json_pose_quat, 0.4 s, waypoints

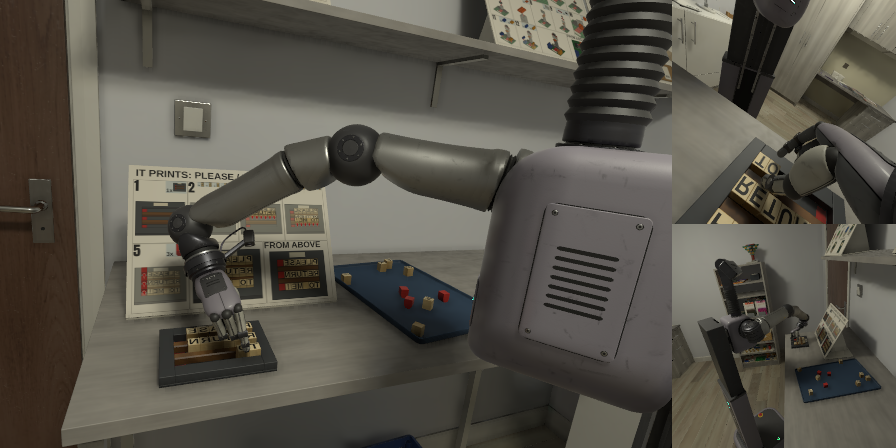R 457 -4 43, -24 -26 -93, -79 61 3, 18, tips 12 18 105, 12 58 105, 5 38 52, -8 36 47. Base. Camera 74 439 379, 46 -86 -23, -86 -49 10
{"arm": {"position": [0.457, -0.004, 0.043], "rotation": [0.169, 0.437, -0.881, 0.066], "gripper": 0.018, "thumb": [0.012, 0.018, 0.105], "index": [0.012, 0.058, 0.105], "middle": [0.005, 0.038, 0.052], "ring": [-0.008, 0.036, 0.047]}, "base": [0.000, 0.000, 0.000]}

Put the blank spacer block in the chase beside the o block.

{"arm": {"position": [0.413, -0.065, 0.075], "rotation": [0.147, 0.493, -0.854, 0.071], "gripper": 0.016, "thumb": [0.012, 0.018, 0.104], "index": [0.012, 0.059, 0.105], "middle": [0.005, 0.037, 0.060], "ring": [-0.008, 0.034, 0.054]}}
